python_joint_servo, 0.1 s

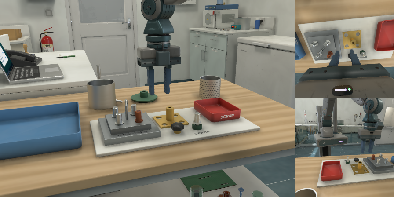R joints 6 42 22 86 -18 56 37, 633 88 118, -1 0 -100, -27 -96 0, 34. Torso joints 552. Base. Camera 24 495 333, 81 -49 -31, -53 -85 -3
arm.servo_j([0.103, 0.741, 0.388, 1.493, -0.308, 0.973, 0.645])
arm.gripper.move(0.034)
torso.move(0.552)
base.move(0.000, 0.000, 0.000)

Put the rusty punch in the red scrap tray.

arm.servo_j([0.033, 0.743, 0.385, 1.474, -0.302, 0.990, 0.705])
